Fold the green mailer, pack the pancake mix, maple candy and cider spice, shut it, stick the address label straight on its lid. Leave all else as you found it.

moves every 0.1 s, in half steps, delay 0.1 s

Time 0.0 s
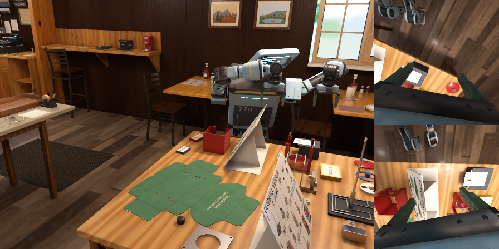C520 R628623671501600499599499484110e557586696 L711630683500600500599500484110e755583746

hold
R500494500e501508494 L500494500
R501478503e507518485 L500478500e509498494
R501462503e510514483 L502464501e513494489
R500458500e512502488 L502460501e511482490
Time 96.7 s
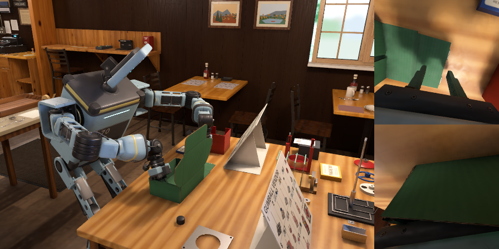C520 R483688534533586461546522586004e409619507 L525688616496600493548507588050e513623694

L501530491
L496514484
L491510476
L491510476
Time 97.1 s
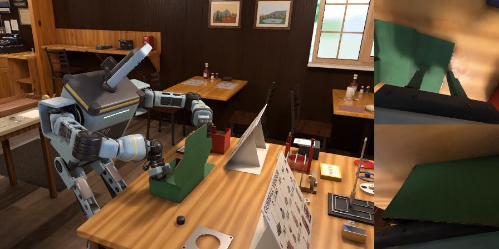C520 R483688534533586461546522586004e409619507 L524692614497600494547506588052e513626692

L494508482
L497502486
L495494485
L495484485
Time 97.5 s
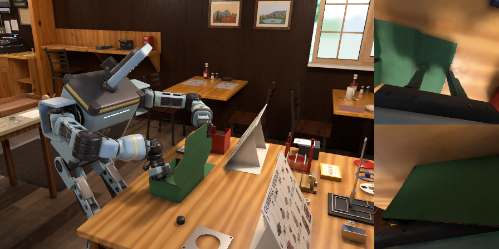C520 R483688534533586461546522586005e409619507 L524693613497600495547505588052e513626690

L494476482
L492472479
L488470477
L488470474496502502500
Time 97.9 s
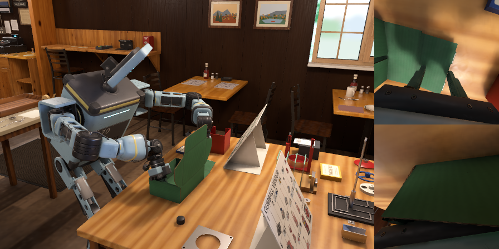C520 R483688534533586461546522586005e409619507 L524687613498600495547506588053e513624690

L485474470
L483478466
L484484469
L492508486e500498500
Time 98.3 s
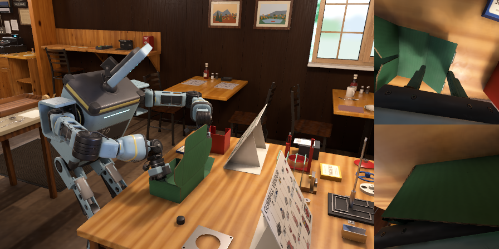C520 R483688534533586461546522586005e409619507 L522680609498600495547505588053e514622688

L503536507
L510548518
L512548519
L509544512
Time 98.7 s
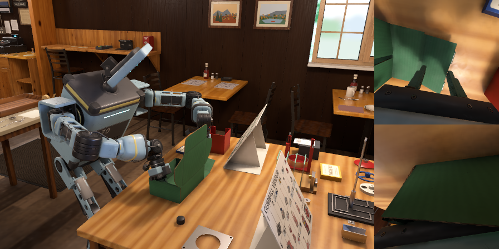C520 R483688534533586461546522586005e409619507 L524686613497600494548506588051e513623690

L506540506
L500526493
L496508484
L496494484
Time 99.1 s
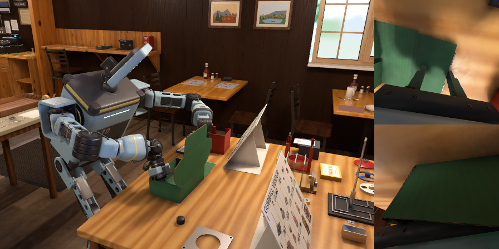C520 R483688534533586461546522586005e409619507 L524692614497600494547507588051e513626692

L496482484
L494472480
L491468476
L490480478
